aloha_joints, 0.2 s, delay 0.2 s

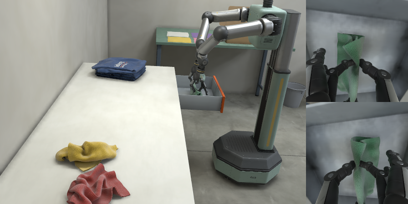R joints 85 14 -125 91 -52 -13 -14, 499 -79 742, 12 -1 -99, -99 0 -12, 4, tips 0 -11 144, 23 78 145, 0 10 145, -23 78 145. L joints 85 18 -125 93 -52 -14 -14, 499 99 745, 12 1 -99, 99 2 12, 3, tips 0 11 143, 23 -82 144, 0 -9 144, -23 -85 143. Torso joints 758. Base. Camera 790 2302 1625, 1 -91 -41, -100 -3 5
[1.483, 0.308, -2.185, 1.628, -0.906, -0.240, -0.248, 0.02, 0.000, 0.011, 0.143, 0.023, -0.082, 0.144, 0.000, -0.009, 0.144, -0.023, -0.085, 0.143, 1.477, 0.251, -2.190, 1.595, -0.907, -0.225, -0.240, 0.03, 0.000, -0.011, 0.144, 0.023, 0.078, 0.145, 0.000, 0.010, 0.145, -0.023, 0.078, 0.145, 0.758, 0.000, 0.000, 0.000]

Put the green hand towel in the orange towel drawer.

[1.404, 0.270, -2.143, 1.420, -0.918, -0.143, -0.379, 0.00, 0.000, -0.011, 0.130, 0.023, -0.082, 0.144, 0.000, 0.024, 0.123, -0.023, -0.089, 0.140, 1.395, 0.211, -2.148, 1.372, -0.919, -0.118, -0.383, 0.00, 0.000, 0.014, 0.130, 0.023, 0.078, 0.145, 0.000, -0.026, 0.122, -0.023, 0.077, 0.146, 0.757, 0.000, 0.000, 0.000]
